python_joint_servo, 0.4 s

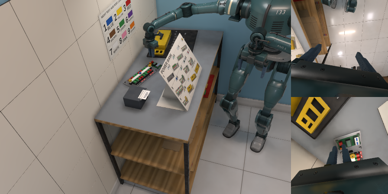R joints 45 76 -47 61 81 -84 -12, 403 -638 79, 0 -1 -100, 10 99 -1, 16. L joints 86 26 -75 106 90 -104 79, 411 67 223, 0 0 -100, 0 100 0, 110. Torso joints 418. Base. Camera 1459 401 1044, -49 -55 -68, -66 74 -13
right.servo_j([0.791, 1.324, -0.821, 1.073, 1.418, -1.468, -0.210])
right.gripper.move(0.016)
left.servo_j([1.506, 0.460, -1.309, 1.848, 1.579, -1.811, 1.381])
left.gripper.move(0.110)
torso.move(0.418)
base.move(0.000, 0.000, 0.000)

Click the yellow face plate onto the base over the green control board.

right.servo_j([0.585, 1.629, -0.867, 1.295, 1.695, -1.314, 0.408])
right.gripper.move(0.054)
left.servo_j([1.506, 0.460, -1.309, 1.847, 1.579, -1.811, 1.380])
